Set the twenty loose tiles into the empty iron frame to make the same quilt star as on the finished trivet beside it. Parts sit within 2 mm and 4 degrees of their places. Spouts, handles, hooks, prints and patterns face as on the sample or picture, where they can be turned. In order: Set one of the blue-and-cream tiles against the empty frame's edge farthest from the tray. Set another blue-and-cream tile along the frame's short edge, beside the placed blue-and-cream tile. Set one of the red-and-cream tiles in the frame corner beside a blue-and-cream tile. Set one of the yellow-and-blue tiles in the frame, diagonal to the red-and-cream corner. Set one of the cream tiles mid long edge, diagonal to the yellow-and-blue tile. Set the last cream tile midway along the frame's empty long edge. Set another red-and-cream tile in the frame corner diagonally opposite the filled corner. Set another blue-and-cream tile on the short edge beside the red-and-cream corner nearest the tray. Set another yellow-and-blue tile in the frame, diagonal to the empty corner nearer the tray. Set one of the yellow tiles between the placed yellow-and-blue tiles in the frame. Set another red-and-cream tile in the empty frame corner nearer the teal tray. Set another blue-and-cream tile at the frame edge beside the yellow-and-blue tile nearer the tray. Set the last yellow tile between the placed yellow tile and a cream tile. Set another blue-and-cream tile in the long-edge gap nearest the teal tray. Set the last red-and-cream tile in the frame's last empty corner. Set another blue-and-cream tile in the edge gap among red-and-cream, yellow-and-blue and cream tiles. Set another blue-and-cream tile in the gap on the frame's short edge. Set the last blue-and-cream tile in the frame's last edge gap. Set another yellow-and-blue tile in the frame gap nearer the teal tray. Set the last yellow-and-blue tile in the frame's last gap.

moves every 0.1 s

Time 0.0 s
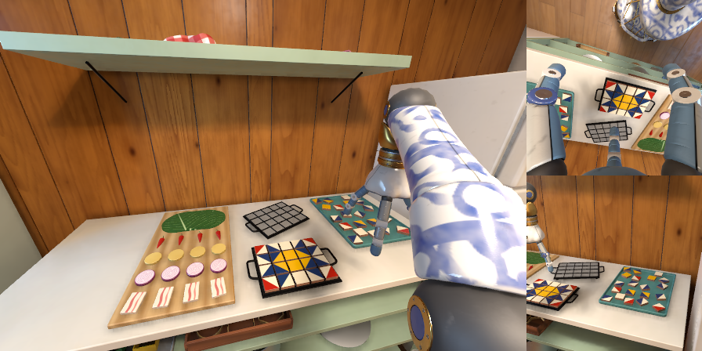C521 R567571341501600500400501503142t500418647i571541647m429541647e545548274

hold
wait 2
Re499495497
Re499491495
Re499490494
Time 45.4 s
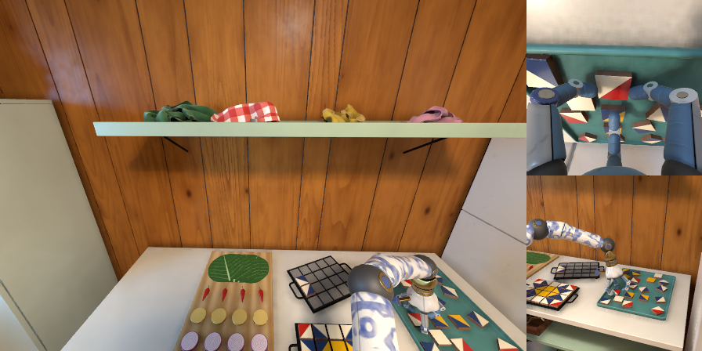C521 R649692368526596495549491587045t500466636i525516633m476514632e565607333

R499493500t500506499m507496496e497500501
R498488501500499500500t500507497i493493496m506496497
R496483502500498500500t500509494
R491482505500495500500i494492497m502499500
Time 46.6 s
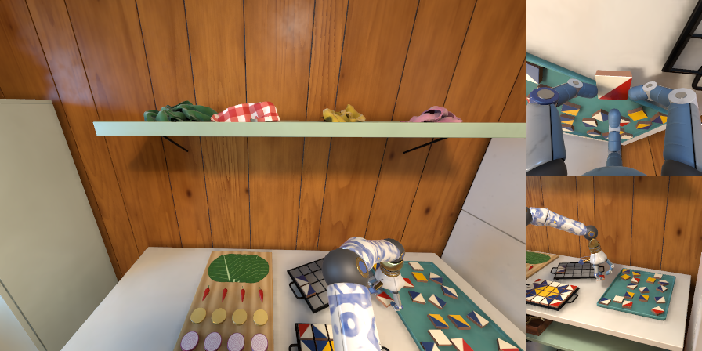C521 R621681383524597508499492600040t500466634i525516634m482511630e547593331

R466500518500482501500
R466500518500482501500t500505498i496493497m499500500
R466499518500482501500m499500500
R465499518500481500500
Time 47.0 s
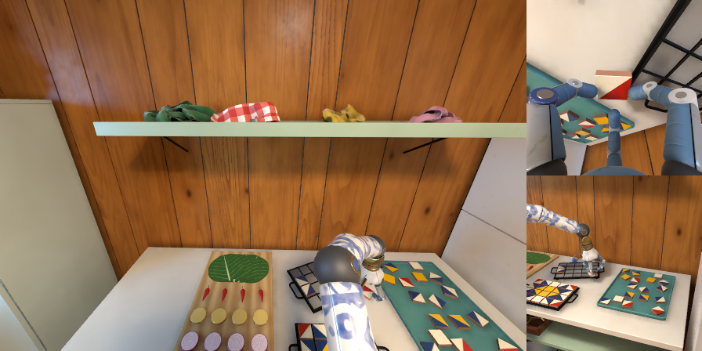C521 R606681391520597514472492596041t500466634i525516634m481511631e541589329

R465500518500482500500
R465499518500482501500e488497498
R465499518500481501500
R465500517500481501500t500506498
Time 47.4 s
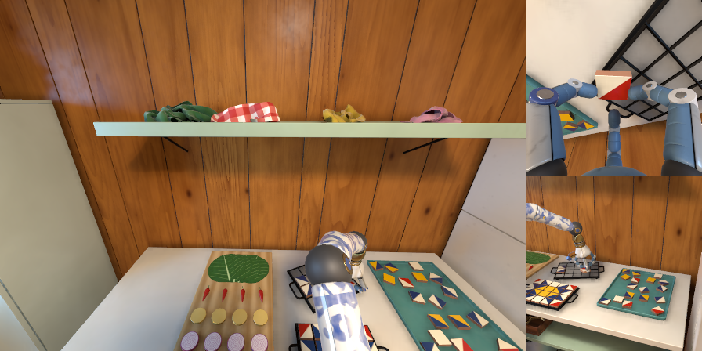C521 R590681399515597519446492584041t500466634i525516634m481511631e536588328

R465500517500482501500i495492497
R465499517500482500500
R465499517501482500500
R465499517501482501500
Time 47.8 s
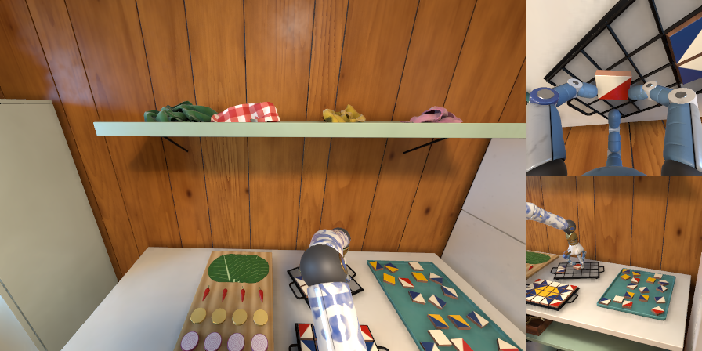C521 R574681407509597522425492566041t500466634i525516634m481511631e533587328

R465499517500482501500e493505502
R465500517500481501500
R464500517500481500500
R465500516500482500500
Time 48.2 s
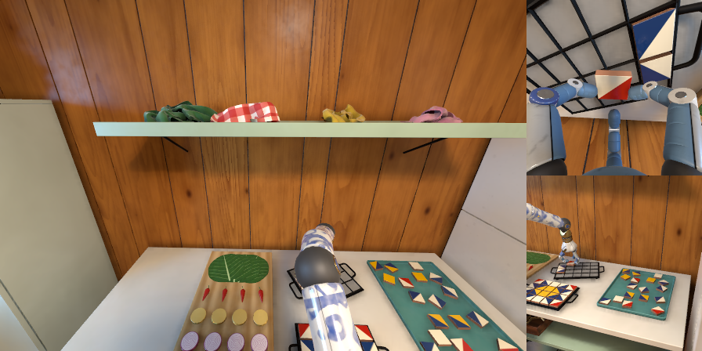C521 R558681414502597523409492542041t500466634i525516634m481511631e530589329

R465500516500482501500
R467501515500482501500
R469503514500484500500
R473504512500486500500
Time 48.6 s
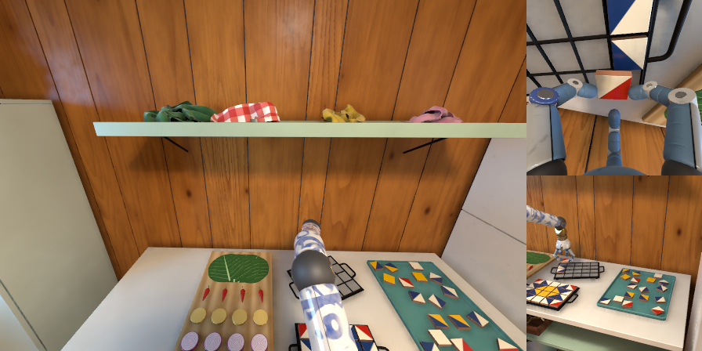C521 R543682421496597522402492517041t500466634i525516634m481511631e529594331

R479505510500489501500
R486505506500492501500
R491504504501495500500
R495502502
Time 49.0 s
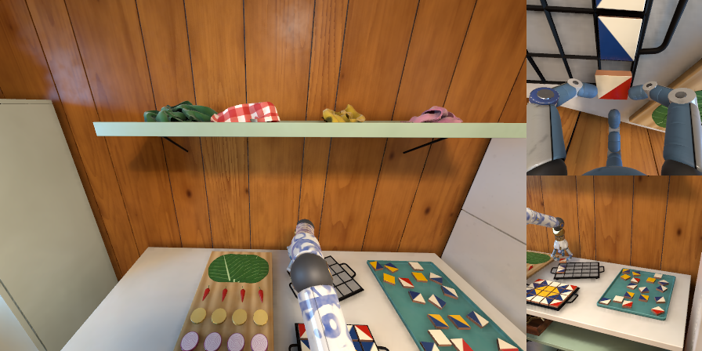C521 R537684423493597522401491507041t500466634i525516634m481511631e529599333

hold
hold
R501500500
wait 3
R500503499
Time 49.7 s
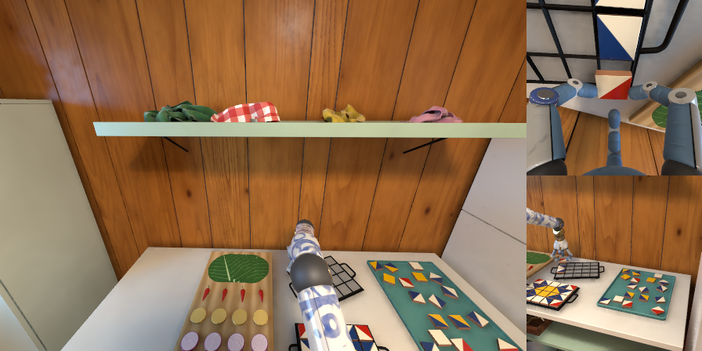C521 R537684423493597522401491507041t500466634i525516634m481511631e529599333

R500508498
R500510498500501500500
R500510498
R500508499
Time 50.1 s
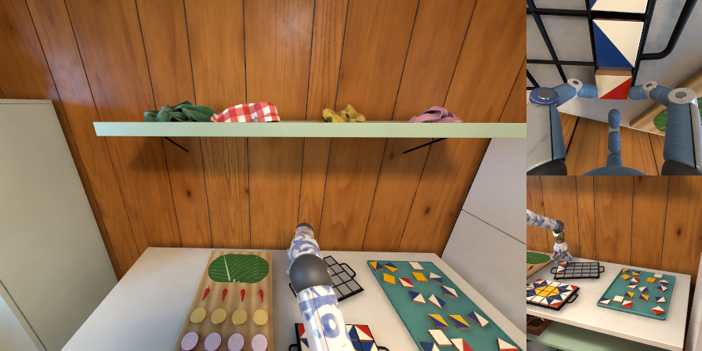C521 R537688423493597522401491508041t500466634i525516634m481511631e529600333

R500505500
R500502500
hold
hold
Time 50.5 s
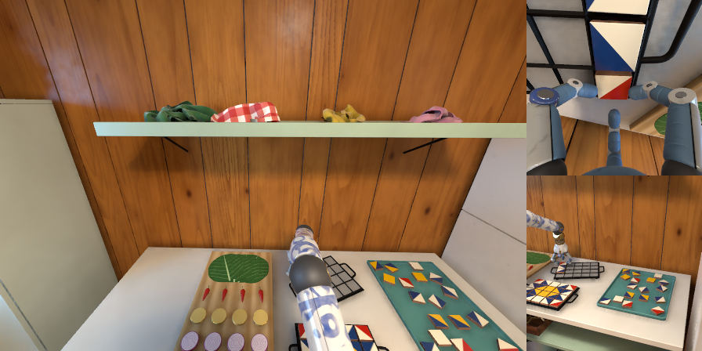C521 R537690423493597522401491508041t500466634i525516634m481511631e529600334

Rt500504499i496495497
R500499500t500501500i499498499
R500498500t500499501i501500500
R500496500t500498502i502501500m499501500
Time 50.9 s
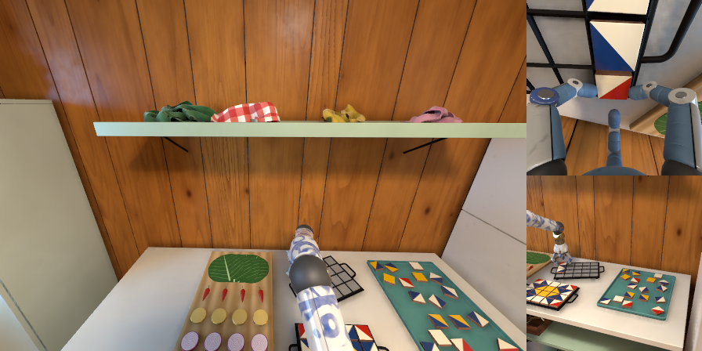C521 R537690423493597522401491508041t500466635i525516634m481511631e529600334

R500495500m498501500e497501501
R501494500t500497504i506503503m492504502
R502492499t500494507i507504506m488507509
R505489497500501500500t500496505i506503505m489506508
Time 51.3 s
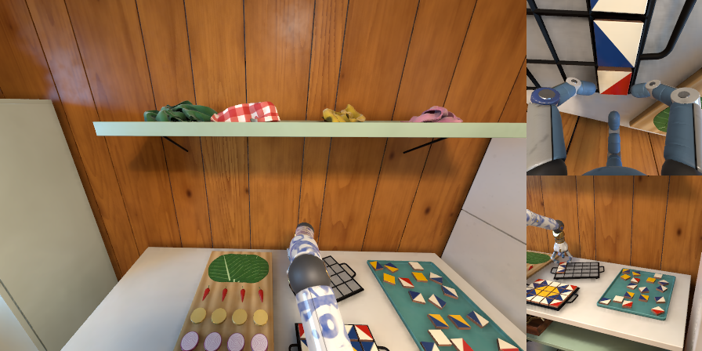C521 R538687422493597522401491508053t500461640i531518637m474515634e528599333

R514488494500502500500t500501500i502501503
R524488491500503500500t500502498m497502502
R535490486500504500500t500502498
R542493483500504500500t500501498
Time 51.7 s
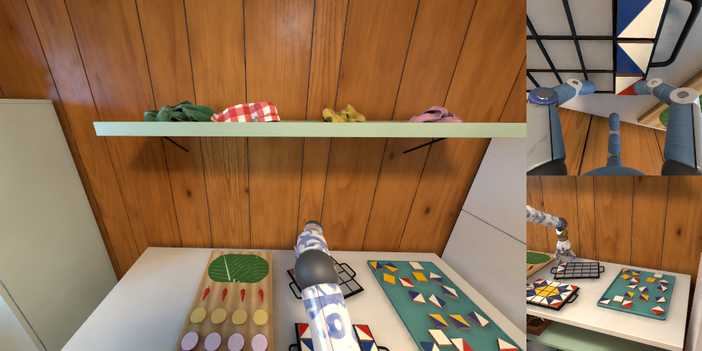C521 R548682419494597523401491512060t500462640i533520640m467519639e532593331

R547496481500505500500
R549499480500506500500t500499500e517489495
R550500479500506500500t500499501
R550500479500505499500
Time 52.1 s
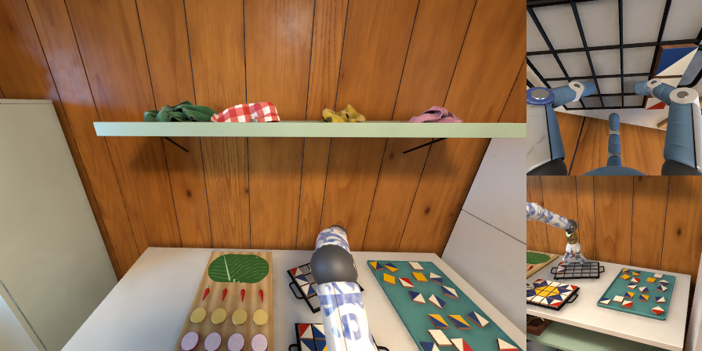C521 R569681410496597523403491520060t500462639i533519640m467519640e540587328

R551500479499505499500
R551500479499506500500
R550499480500506500500
R550499480501506499500e521500497
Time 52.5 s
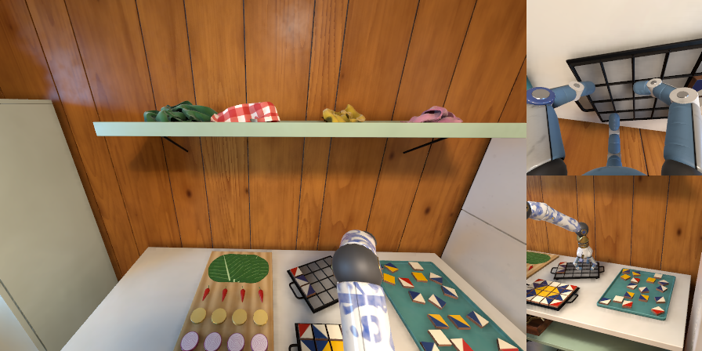C521 R592681401498597523404491528060t500462640i533519640m467519640e551585326

R550500479500506499500
R550500479500505499500
R551499479500505500500
R550500480500506500500
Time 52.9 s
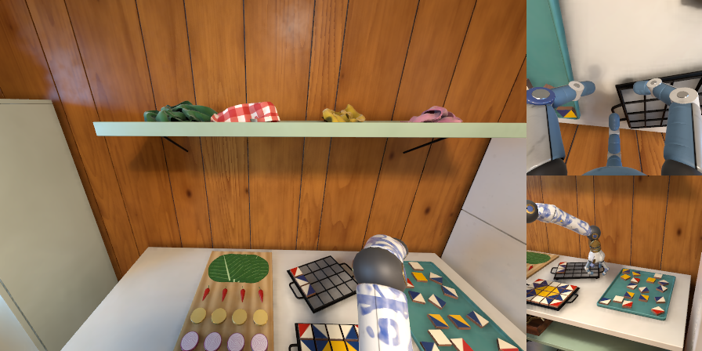C521 R614681392500597524407491536060t500462640i533519640m467519640e562586324

R550500480500506499500
R550500479500506499500e525510496
R550500479501506499500e527512495
R550501480501505500500e529515493
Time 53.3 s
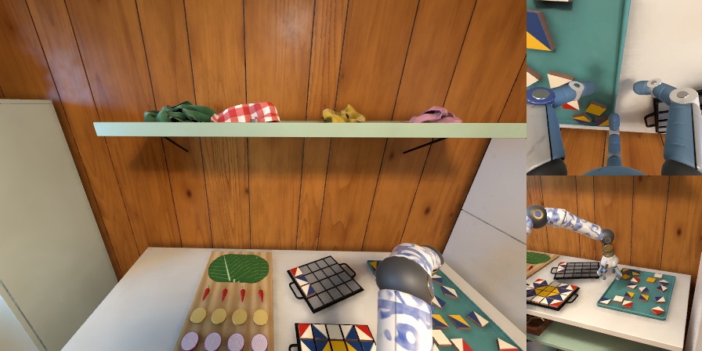C521 R636681383503597524411492544060t500462640i533519640m467519640e574591322

R548503480500505500500
R545505481500505499500
R538507484501504499500
R530508487501504499500
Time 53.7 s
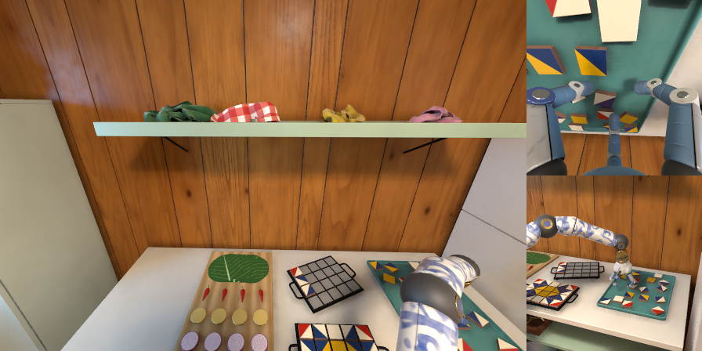C521 R656683375504597524414492550060t500462640i533519640m467519640e587599318

R521508492
R513506495500501500500
R507503497500501500500
R502502499
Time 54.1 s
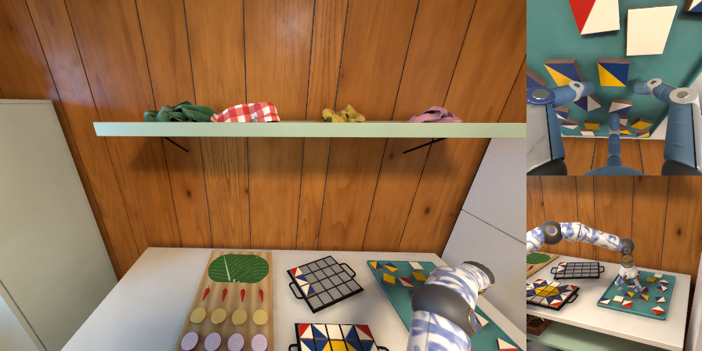C521 R663686372505597524415492553060t500462640i533519640m467519640e592604317

R500501500
hold
hold
hold
R500503499
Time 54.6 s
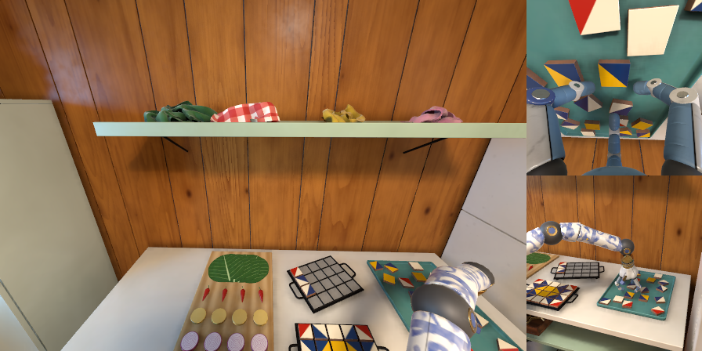C521 R663687372506597524416492553060t500462640i533519640m467519640e592604317

R500508499
R500510499499500499500
R500510499
R500508500
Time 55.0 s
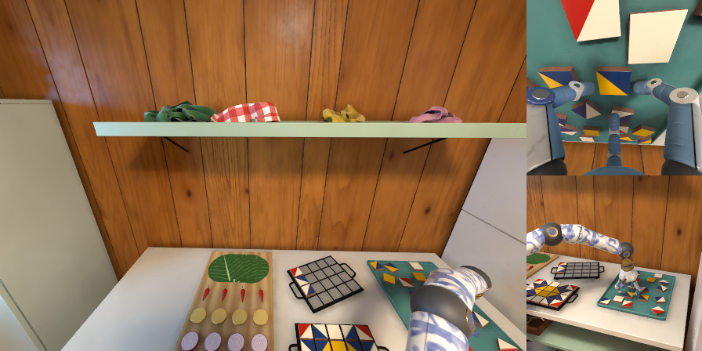C521 R663691372506597523415493553060t500462640i533519640m467519640e592605317

R500505500
R500502500
R500501500
hold
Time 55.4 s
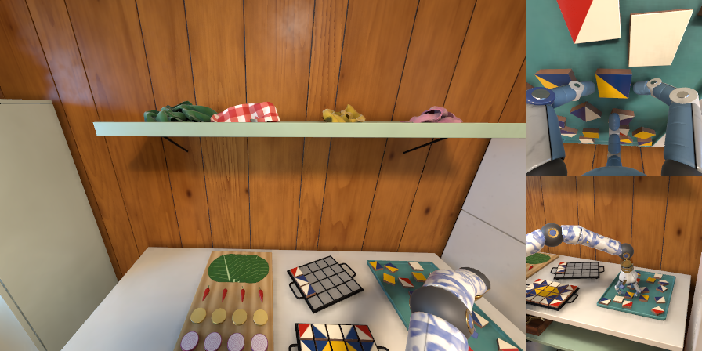C521 R663692372506597523415493553060t500462640i533519640m467519640e592606317

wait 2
Rt500504495i496497493m504498494
R500500499t500506494i492495492
R499501499t500504495i496498494m504498494
R499501500i497498498m504498497
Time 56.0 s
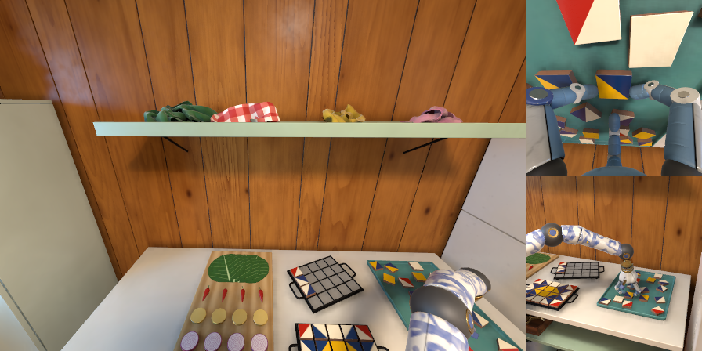C521 R663692372506597523415493553049t500467634i527516633m471517634e592606317

R500501500t500500499i498499500m504498499
Rt500501499
R500500500t500502500i500499500
R500499500t500501502i497497498m502499499
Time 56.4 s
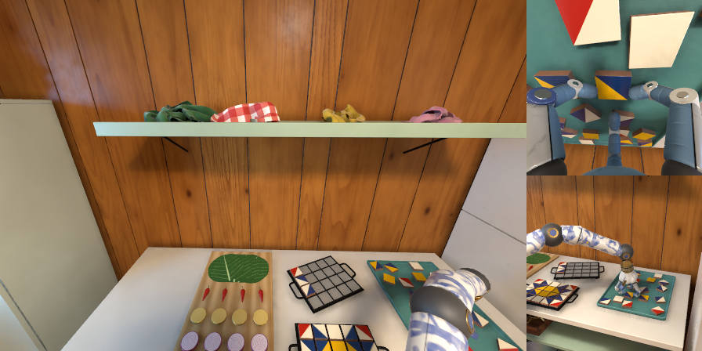C521 R663693372506597523415493553046t500466634i526516633m475515633e593606318

R500496500t500504501i494495496m505497497
R500492500t500506499i492494495m506496496
R498487501i493495497
R494483503500501501500t500509495i493493498m504497499
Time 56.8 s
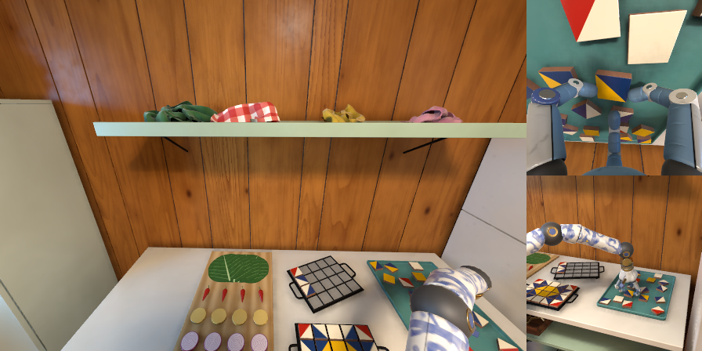C521 R662689372506597523415493553041t500466636i523516632m480511629e592604317

R485482506500504501500i495492498
R476483510500507500500e475481510
R466486515499511500500
R457490519499513501500t500506496i496490496m499501500
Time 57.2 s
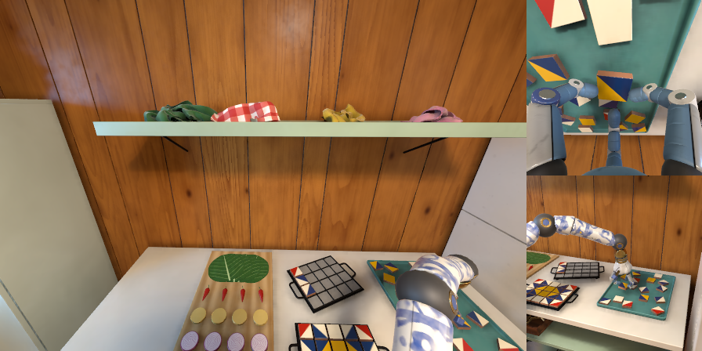C521 R652682376508597522422492562038t500467635i523518634m483510629e582596321

R452495520500514501500t500505497m499501501
R450498521500515500500i497491497m498501501
R450500522499515501500i497492497m498501501
R449500521499515501500i497492497e458497513
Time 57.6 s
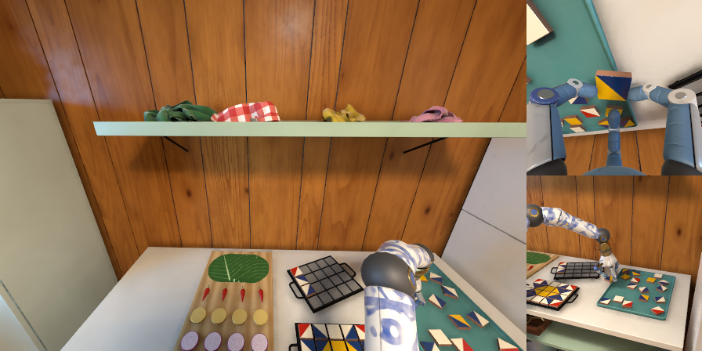C521 R631681385512597520437492578040t500466635i524516634m481511630e564589325

R450500521499515501500e457500512
R449500521499515501500m501500500e459502509
R450501521500515501500t500507497i495491496e461504507
R450500521500515500500m502499499
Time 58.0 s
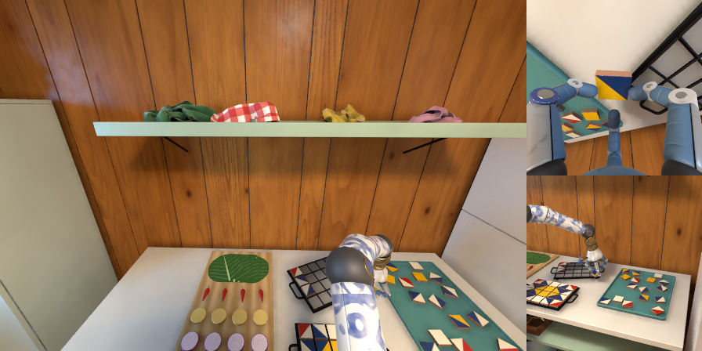C521 R609681394516597517457492590041t500466635i525516634m481511630e546590330

R449500521499515501500
R449500521499515501500
R449501520500515501500m499500500
R449501520500515501500e469516503
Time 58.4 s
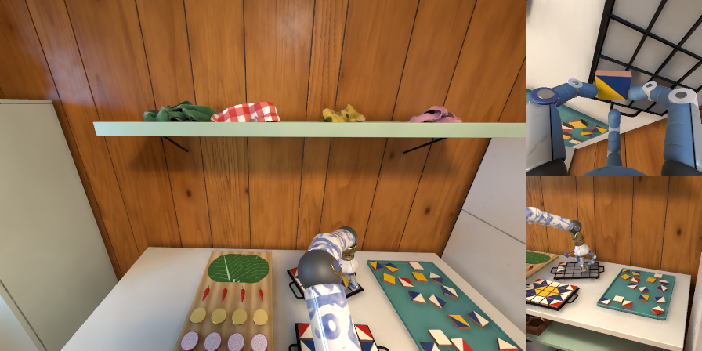C521 R586681403519597512479492597040t500466635i525516634m482510629e531595331

R451502519500515501500i496492497
R455504518500513500500t500506497
R462505515500511500500i495491496
R469505512500509501500t500507497
